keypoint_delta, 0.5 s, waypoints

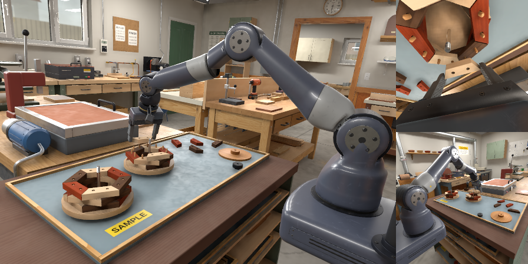R -188 302 967, -19 93 30, -85 -1 -53, 83. Base. Camera 1286, 2 27 96, 100 -7 0

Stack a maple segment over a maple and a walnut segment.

R501507502490500496508501505 B500500500
